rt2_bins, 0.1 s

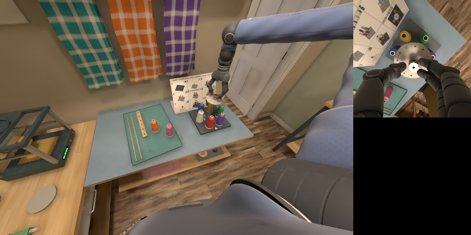R 692 -501 268, 0 0 -100, -84 -54 0, 27, tips 0 -26 177, 15 24 178, -15 24 178. Base. Camera 132 -34 759, 65 -21 -73, -31 -95 0

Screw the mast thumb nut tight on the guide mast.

0 128 128 128 128 128 166 209 128 128 128 128 128 128 128 128 128 128 128 128
